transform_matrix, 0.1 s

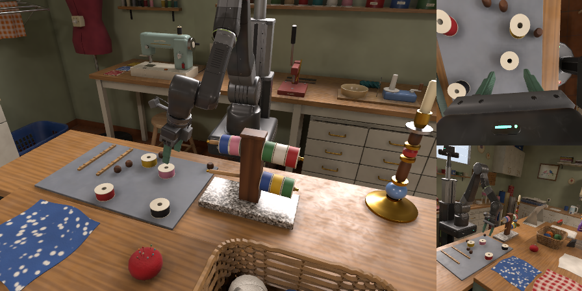R 488 -129 99, -8 -26 -96, -100 6 6, 63. Base. Camera 1212 255 570, -84 -27 -48, -31 95 0
matrix: -0.046 -0.996 -0.075 0.488 -0.963 0.064 -0.263 -0.129 0.267 0.060 -0.962 0.099; gripper: 0.063
base: 0.000 0.000 0.000

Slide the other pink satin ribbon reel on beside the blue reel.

matrix: -0.023 -0.999 -0.027 0.483 -0.900 0.032 -0.434 -0.149 0.434 0.015 -0.901 0.085
